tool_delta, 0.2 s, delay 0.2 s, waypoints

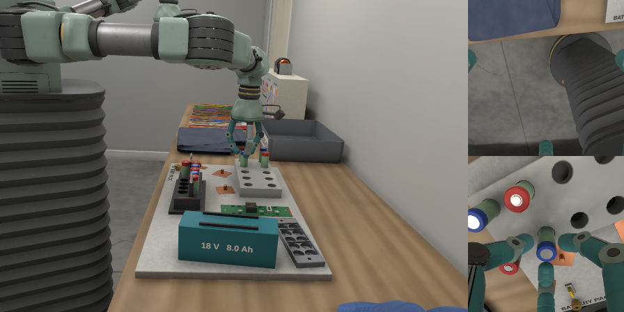R 49 291 971, 0 100 0, -78 0 -62, 30, tips 0 -23 147, 20 12 147, -20 11 146. L -212 48 1219, 0 100 0, 47 0 -88, 142, tips 0 82 147, 71 -41 147, -71 -41 147. Base. Camera 379, 2 30 95, 100 -6 0

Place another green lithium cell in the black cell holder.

R500500500500500501490t500505500i496497500m504498500 L500500500500500500500 B500500500
